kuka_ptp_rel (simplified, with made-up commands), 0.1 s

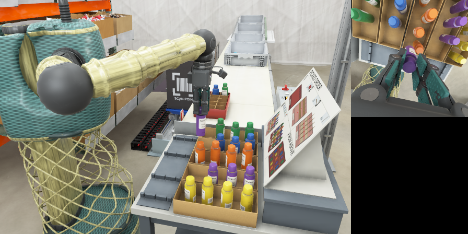R joints 114 68 76 120 -78 -93 66, 611 -345 249, 0 0 -100, -27 -96 0, 24. Torso joints 570. Base. Camera 522 -1269 631, -1 91 -41, 100 0 -2

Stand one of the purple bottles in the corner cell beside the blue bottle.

PTP_REL {A1 -0.39, A2 -2.47, A3 0.12, A4 -0.02, A5 0.34, A6 0.92, A7 2.27}
GRIP(0.0)
